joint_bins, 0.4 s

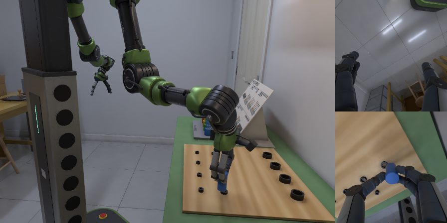R joints 96 13 79 39 -101 79, 105 -670 78, 0 0 -100, -99 -17 0, 17, tips 0 -18 144, 12 17 146, -12 16 146. L joints 41 32 53 -28 -115 -46, 442 592 99, 0 0 -100, -100 0 0, 126, tips 0 75 145, 12 -74 147, -12 -74 147. Torso joints 765. Base. Camera -451 -983 433, 69 68 -26, 70 -71 2

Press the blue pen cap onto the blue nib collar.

93 97 185 131 132 172 3 128 133 125 128 124 126 128 124 126 128 127 129 128 128 128 255 128 128 128 128 128 128 128 128 128 128 128 128 128
